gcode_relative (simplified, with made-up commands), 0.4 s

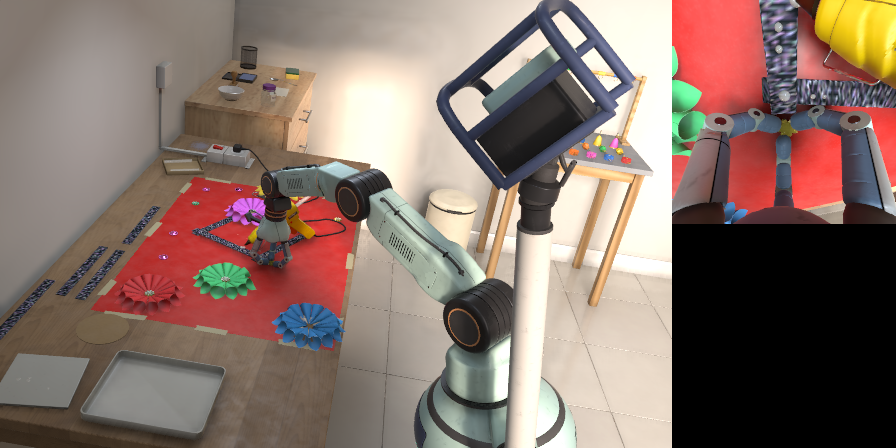R 468 -473 752, 1 -1 -100, -84 -55 0, 17, tips 0 -12 132, 16 8 132, -17 9 132. Base. Camera 222 1124 1722, 4 -89 -45, -99 -11 13

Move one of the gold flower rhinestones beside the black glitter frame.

G91 G1 X0.0 Y0.0 Z0.0 A0.0 B0.0 C0.0 S28.2
M100 (thumb) 0.0 -11.6 0.8
M100 (index) 5.1 2.9 0.7
M100 (middle) -6.0 4.0 0.8
